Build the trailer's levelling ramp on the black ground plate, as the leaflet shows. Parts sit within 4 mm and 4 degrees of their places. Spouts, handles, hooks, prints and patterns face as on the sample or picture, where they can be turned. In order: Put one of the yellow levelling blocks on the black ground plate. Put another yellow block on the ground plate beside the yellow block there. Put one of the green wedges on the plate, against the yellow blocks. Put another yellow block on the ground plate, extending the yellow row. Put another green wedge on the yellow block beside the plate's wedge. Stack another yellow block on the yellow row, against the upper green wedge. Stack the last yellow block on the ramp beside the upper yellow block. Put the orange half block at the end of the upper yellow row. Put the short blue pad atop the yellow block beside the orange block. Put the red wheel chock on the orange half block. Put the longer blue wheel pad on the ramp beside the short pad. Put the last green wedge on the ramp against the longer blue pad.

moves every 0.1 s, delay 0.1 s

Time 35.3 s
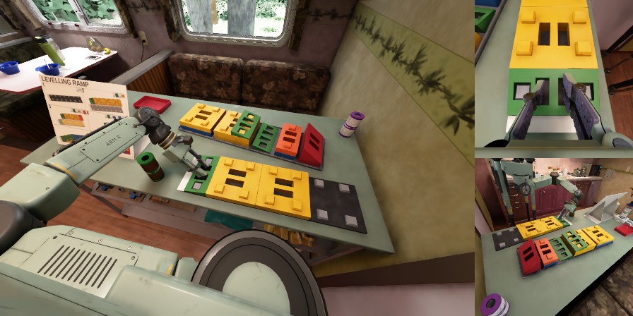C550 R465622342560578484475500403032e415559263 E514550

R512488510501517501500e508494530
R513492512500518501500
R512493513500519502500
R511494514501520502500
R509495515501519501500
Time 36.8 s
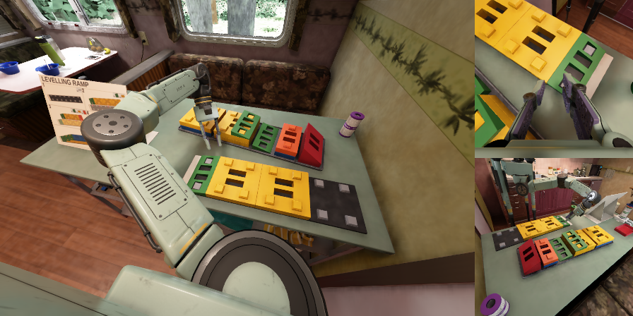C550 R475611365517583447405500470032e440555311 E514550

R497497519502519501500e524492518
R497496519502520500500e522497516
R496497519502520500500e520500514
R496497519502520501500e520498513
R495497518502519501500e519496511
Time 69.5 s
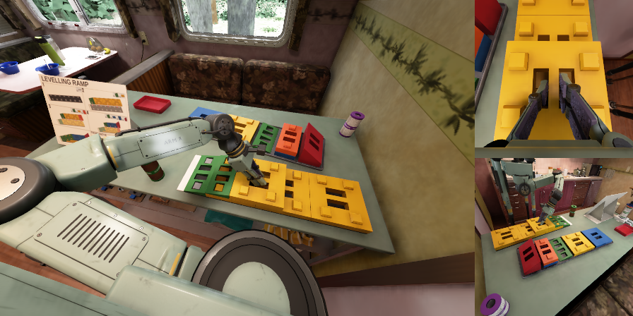C550 R518620328553584486475500403022e420553277 E514550

hold
hold
R500497500
R499488500
R499479502
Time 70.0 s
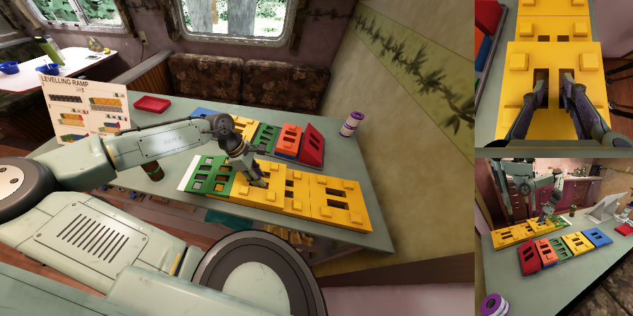C550 R518619328553584486475500403031e420553277 E514550

R500473508
R501474518500501500500
R501478533500502500500e508506526
R500484544500502500500e510514535
R498492551500502500500e514514539
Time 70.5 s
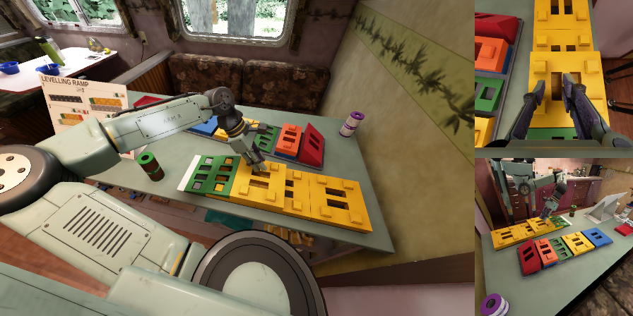C550 R518606338552584485473500404031e422551281 E514550

R496498555500502500500e518509539
R494502555500503500500e520507537
R492504555e521508535
R489506555501502500500e522511534
R487508554501502500500e524511533
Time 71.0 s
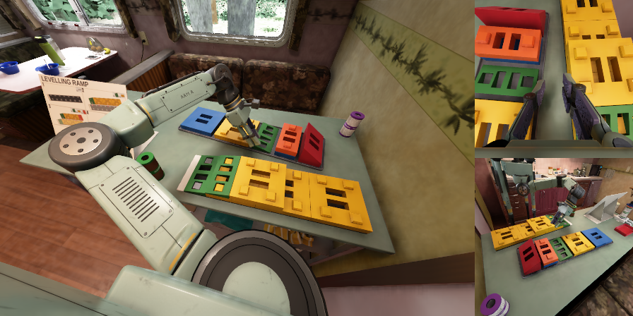C550 R515605367552584482469499405031e431557301 E514550

R484508554501502501500e527511533
R482508554501502501500e531510533
R480509553501502500500e535510533
R478510550501502500500e539511533
R478513544501502501500e542511531
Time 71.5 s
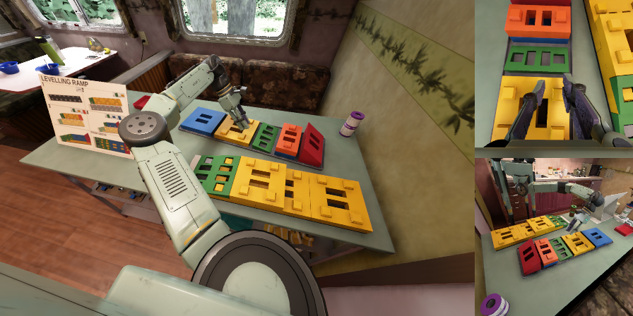C550 R506609395552583480465499406031e447563319 E514550

R482515535501502501500
R487516524
R493514513
R496507506
R499502502501500501500
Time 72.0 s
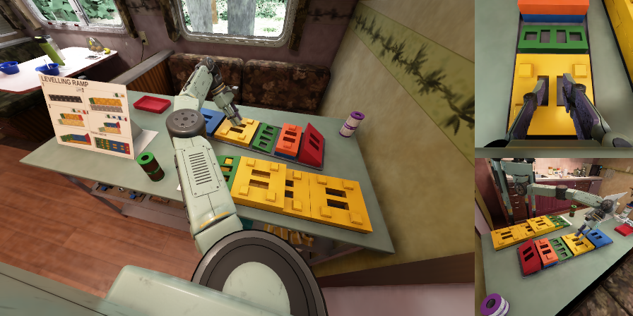C550 R499616409551583479463499407031e466569331 E514550

hold
hold
R499509501
R500518501
R500523500
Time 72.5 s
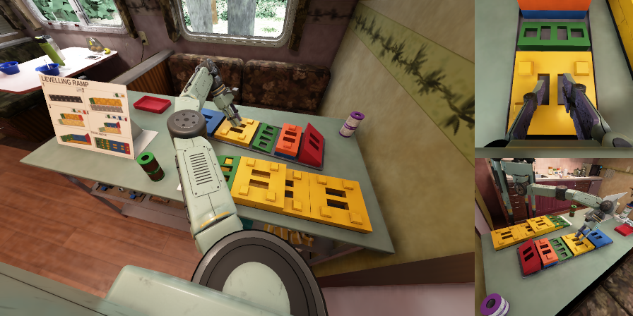C550 R499619409550584480462500407031e467570331 E514550

R500521500
R500515500
R501509500
R500504500
hold
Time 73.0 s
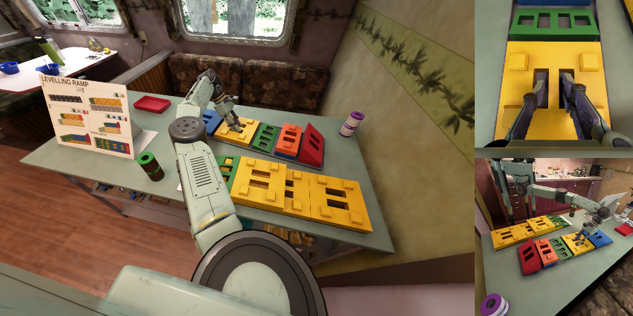C550 R499627409550584479462500407031e466574331 E514550

hold
R501500500500501500468
hold
R500500500500500500500
hold
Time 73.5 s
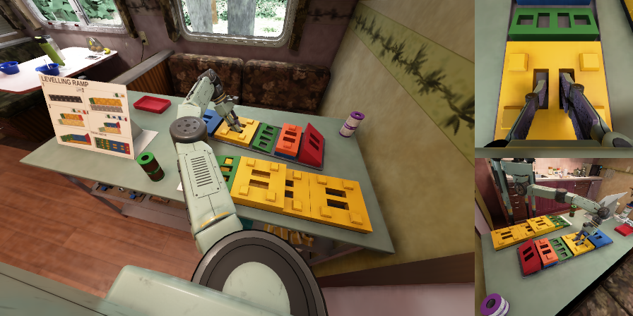C550 R499627409550584479462500408023e466575332 E514550

hold
hold
hold
hold
hold
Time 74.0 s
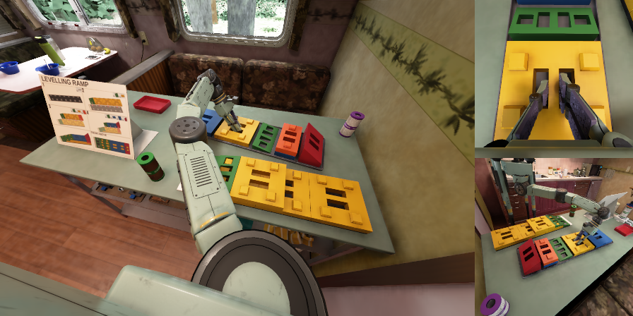C550 R499627409550584479462500407017e466575331 E514550

hold
R500489499
R500477497
R502468488e481480490
R504467478500499500500e467478481
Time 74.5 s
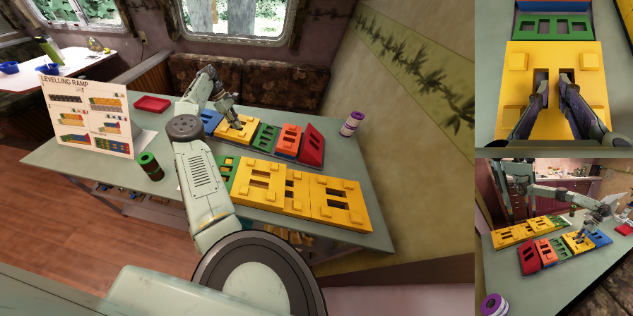C550 R499621408550584480462500407017e465573331 E514550

R509471465e457479473
R516474455500498499500e454482467
R523479451e461484467
R527480450499498499500e469485470
R529483452e478485475
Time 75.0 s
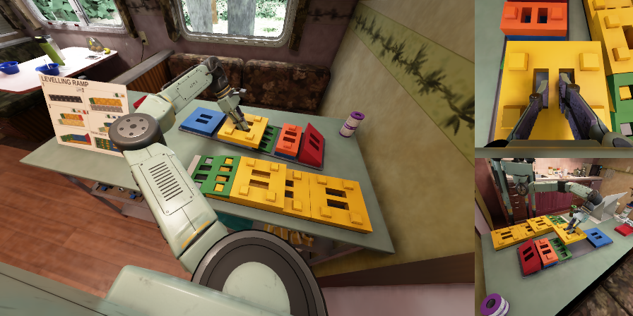C550 R507608388550584482465501406017e444562316 E514550

R531485452499499499500
R533488453499498499500
R535490453
R535491454499498500500e493486486
R535491454e496483488
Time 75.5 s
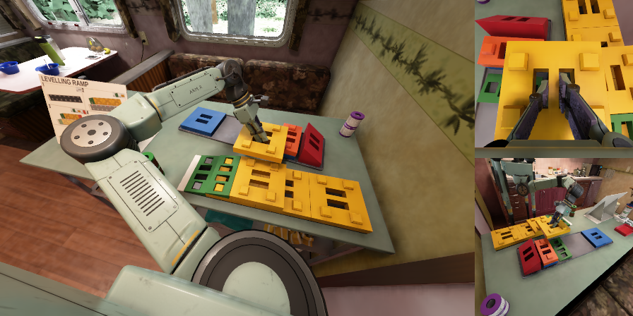C550 R524602362551584483468500405017e435555305 E514550

R536493455500499499500e498486491
R537496455500498499500e499495496
R538501456e500503502
R538504456499498499500
R538507457499498499500
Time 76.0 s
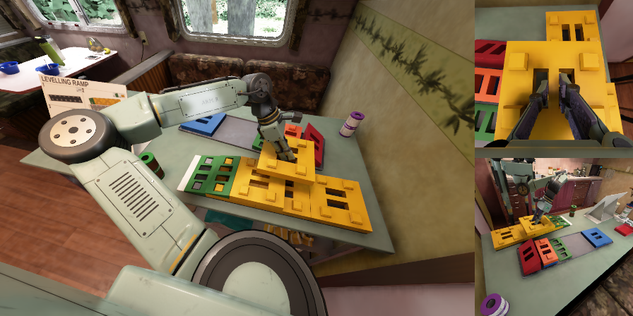C550 R543601339551584485472500404017e434550301 E514550

R538509457500498499500
R534513462
R528517469500499500500e517486511
R520518478e515489510
R512515487e510494507
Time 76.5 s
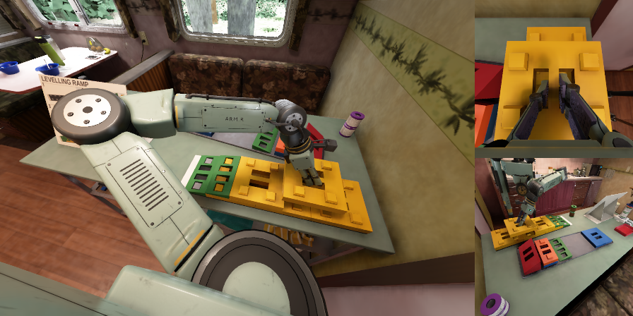C550 R560608319552585486475500403017e441543306 E514550

R505508495
R502503499
hold
R500499500
R499500500
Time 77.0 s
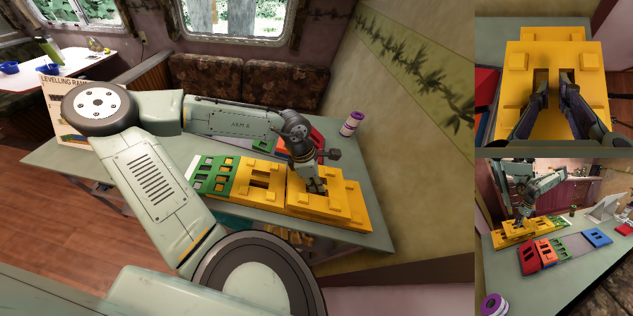C550 R562612317552584486475500403017e444542308 E514550

R499507500500499499500
R500514501
R499516501
R498513500
R498510500
